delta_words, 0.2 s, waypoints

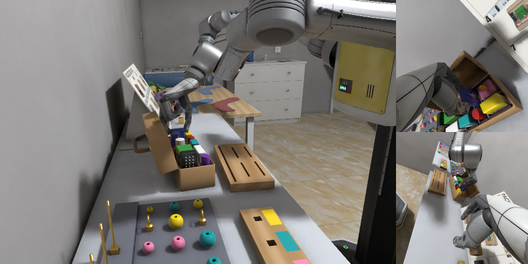R 26 152 1138, 1 100 0, -37 0 -93, 30, tips 13 19 134, 16 83 136, 7 47 80, -11 44 71. L -71 243 787, 6 96 -27, 95 3 31, 21, tips 14 -24 134, 16 -75 136, 7 -48 68, -11 -46 60. Base. Camera 354, -1 31 95, 100 3 0

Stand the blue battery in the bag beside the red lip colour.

R right 0 open 1t500500500i500500500m500500500r500500500 L down 11 tipaway 0 close 15t500484496i502515497m500500501r500500501 B500500500
